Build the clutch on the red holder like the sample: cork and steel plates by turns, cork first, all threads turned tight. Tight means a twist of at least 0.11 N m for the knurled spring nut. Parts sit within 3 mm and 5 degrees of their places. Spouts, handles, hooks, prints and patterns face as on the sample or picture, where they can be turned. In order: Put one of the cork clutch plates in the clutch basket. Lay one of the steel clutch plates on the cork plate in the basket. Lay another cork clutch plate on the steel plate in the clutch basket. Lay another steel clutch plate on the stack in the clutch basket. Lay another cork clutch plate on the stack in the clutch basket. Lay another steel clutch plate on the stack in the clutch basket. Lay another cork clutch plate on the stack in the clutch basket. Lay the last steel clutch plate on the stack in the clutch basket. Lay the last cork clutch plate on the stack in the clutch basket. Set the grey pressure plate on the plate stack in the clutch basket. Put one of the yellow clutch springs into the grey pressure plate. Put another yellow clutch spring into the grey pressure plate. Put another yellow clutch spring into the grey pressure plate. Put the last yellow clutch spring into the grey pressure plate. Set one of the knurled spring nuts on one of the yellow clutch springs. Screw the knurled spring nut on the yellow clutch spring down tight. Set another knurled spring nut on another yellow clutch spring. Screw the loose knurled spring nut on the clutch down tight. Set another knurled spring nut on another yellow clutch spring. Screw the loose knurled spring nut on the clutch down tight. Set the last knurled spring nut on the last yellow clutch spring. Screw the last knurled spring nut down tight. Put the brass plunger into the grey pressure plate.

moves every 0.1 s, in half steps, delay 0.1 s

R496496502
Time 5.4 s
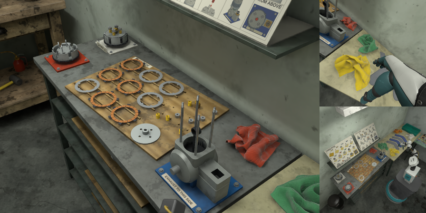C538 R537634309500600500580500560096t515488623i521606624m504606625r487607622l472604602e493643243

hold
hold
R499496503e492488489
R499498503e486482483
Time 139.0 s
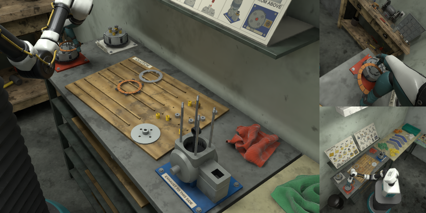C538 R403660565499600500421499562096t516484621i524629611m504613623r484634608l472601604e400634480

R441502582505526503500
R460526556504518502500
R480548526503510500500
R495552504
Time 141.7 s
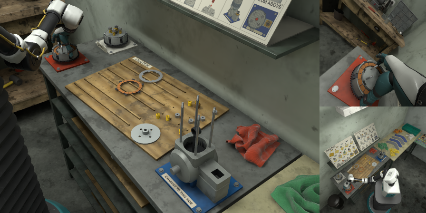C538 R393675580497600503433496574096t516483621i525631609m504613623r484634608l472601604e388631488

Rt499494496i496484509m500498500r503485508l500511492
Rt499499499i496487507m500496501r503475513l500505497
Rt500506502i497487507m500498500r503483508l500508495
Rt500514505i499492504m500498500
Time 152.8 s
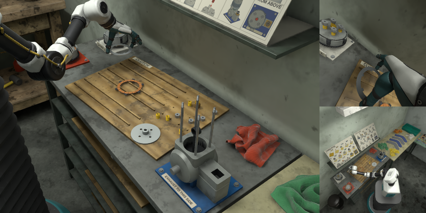C538 R458661563500600500576500565096t516479619i524631610m504590625r485625614l472611598e409633476

R399486557500472500500
R399490557500472500500
R399496557502472496500
R399496557502472493500
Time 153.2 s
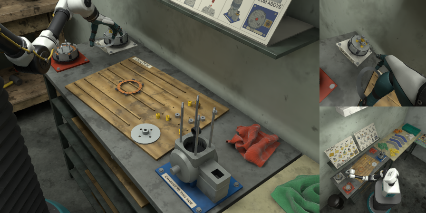C538 R438659576501600499562500578096t516479619i524631610m504590625r485625614l472611598e396632484

R411498549501476492500
R423496542502480493500
R446496529501486494500
R464496516500490497500
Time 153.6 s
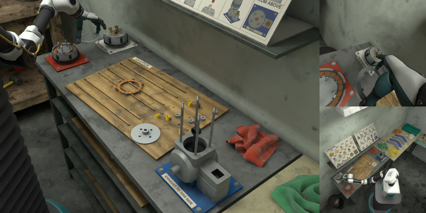C538 R421659586506600501548496588096t516479619i524631610m504590625r485625614l472611598e384629490

R484496505
R493496501502498499500
hold
hold
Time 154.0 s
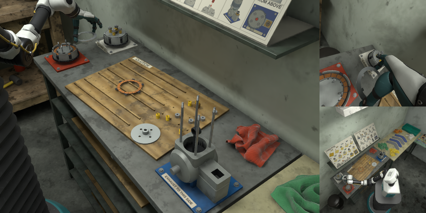C538 R418659588508600501545496589096t516479619i524631610m504590625r485625614l472611598e381628491

B499500501
B493499511
B482497529
B472495545
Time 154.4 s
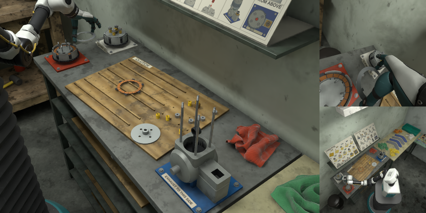C538 R415659588507600501544496590096t516479619i524631610m504590625r485625614l472611598e380628490

B467494552
B470495547
B479497534
hold
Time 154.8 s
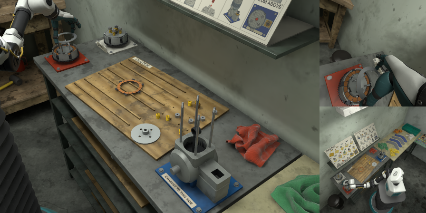C538 R393658582507600503530495595096t516479619i524631610m504590625r485625614l472611598e372628482

hold
hold
hold
hold
